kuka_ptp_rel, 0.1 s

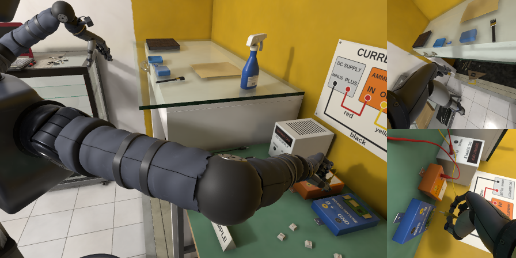R joints 26 97 -53 86 6 -21 32, 481 -755 118, 22 -83 -51, 96 26 -1, 2, tips 20 33 107, 21 54 110, 7 45 62, -10 43 56, -22 42 51. L joints 100 49 -67 108 74 -97 54, 538 206 339, 0 0 -100, -100 0 0, 96, tips 15 12 123, 21 -106 124, 4 -106 125, -13 -107 122, -28 -104 102. Torso joints 703. Camera -150 -615 599, 76 39 -52, 47 -88 2

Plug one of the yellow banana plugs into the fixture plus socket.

R: PTP_REL {A1 0.27, A2 -1.04, A3 -1.62, A4 -1.16, A5 -4.73, A6 -0.69, A7 4.16}
R: GRIP(0.0)
L: PTP_REL {A1 0.01, A2 0.05, A3 0.02, A4 0.06, A5 0.02, A6 -0.01, A7 0.01}
